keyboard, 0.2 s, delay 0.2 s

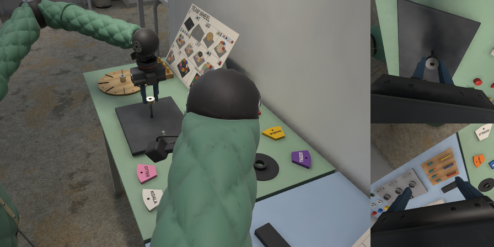R 43 419 316, 0 100 0, -15 0 99, 110. L -128 604 951, 0 100 0, 93 0 37, 31. Base. Camera 706, 0 60 80, 100 1 0

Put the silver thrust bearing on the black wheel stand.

L> f4 x31
